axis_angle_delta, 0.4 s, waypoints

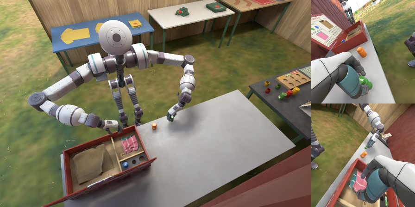R 542 -229 182, 11 -3 -99, 4 100 -2, 39, tips 21 29 153, 30 88 155, 6 88 154. L 532 315 64, 0 0 -100, -24 97 0, 31, tips 22 -33 153, 29 -84 154, 6 -85 154. Base. Camera 1261 -182 1369, -57 25 -78, 40 92 0

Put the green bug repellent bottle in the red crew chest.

right gripper: 3.9; thumb: 0.0 0.0 0.0; index: 0.0 -0.1 0.0; middle: 0.0 0.0 0.0
left gripper: 2.6; thumb: 0.0 -0.3 0.0; index: 0.1 0.5 0.0; middle: 0.0 0.5 0.0
base: 0.0 0.0 0.0
